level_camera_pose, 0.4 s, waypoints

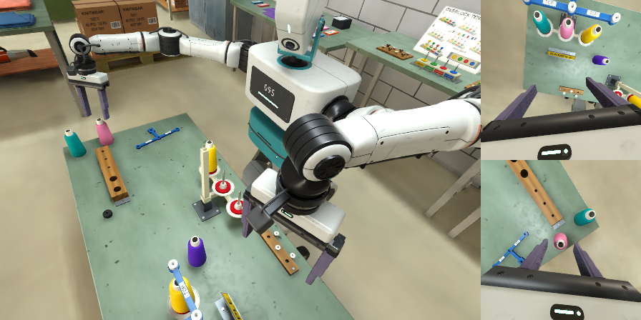R -529 624 856, -3 98 -17, -98 0 18, 66. L 98 451 221, 0 100 0, -79 0 61, 128. Base. Camera 1499, 4 70 71, 100 -6 0
R368656464497598483402500518066 L524613305500600500421500561128 B500500500

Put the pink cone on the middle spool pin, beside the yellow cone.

R367671464497598483402500518066
